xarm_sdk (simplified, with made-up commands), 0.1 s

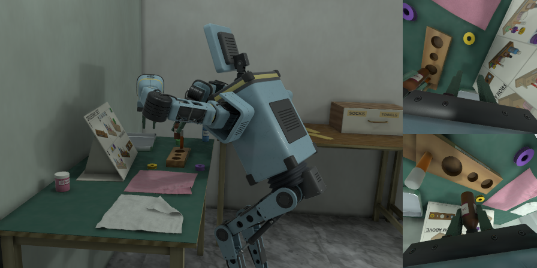R 370 210 934, 17 53 -83, -95 30 0, 30. L 431 340 966, 9 -6 -99, 76 65 4, 35. Base. Camera -697 1607 1316, 54 -81 -22, -83 -56 3
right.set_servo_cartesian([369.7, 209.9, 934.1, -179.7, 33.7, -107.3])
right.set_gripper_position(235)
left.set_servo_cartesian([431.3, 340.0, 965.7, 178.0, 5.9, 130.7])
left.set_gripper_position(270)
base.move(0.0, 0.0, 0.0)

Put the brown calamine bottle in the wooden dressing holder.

right.set_servo_cartesian([352.8, 224.4, 901.2, -180.0, 34.0, -105.4])
right.set_gripper_position(168)
left.set_servo_cartesian([433.9, 351.9, 967.2, 180.0, 9.1, 134.2])
base.move(0.1, 0.0, 0.0)
